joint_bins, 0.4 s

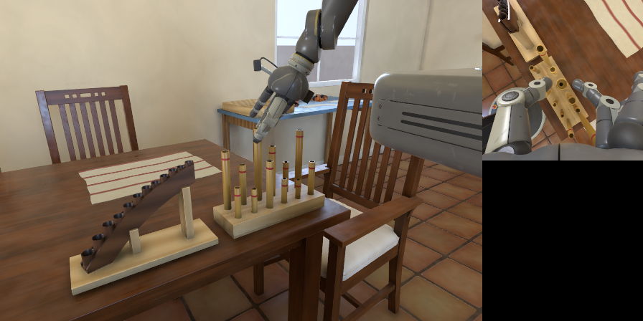R joints 26 35 32 124 37 20 -23, 546 155 231, 19 49 -85, 93 -37 0, 38, tips 0 -32 176, 30 124 157, 0 29 178, -30 124 157. Torso joints 866. Camera -145 426 402, 90 -28 -32, -31 -95 -3

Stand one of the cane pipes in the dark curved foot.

128 129 128 128 128 127 128 33 128 131 128 128 128 128 128 124 128 128 128 128 128
